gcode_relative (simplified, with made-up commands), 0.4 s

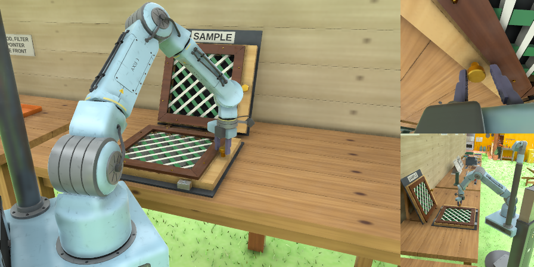R 542 219 63, 1 0 -100, -20 98 0, 39. Base. Camera -24 -606 524, 45 81 -37, 87 -49 0

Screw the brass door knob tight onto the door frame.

G91 G1 X2.3 Y-2.6 Z-1.0 A-0.1 B0.2 C6.0 S38.6
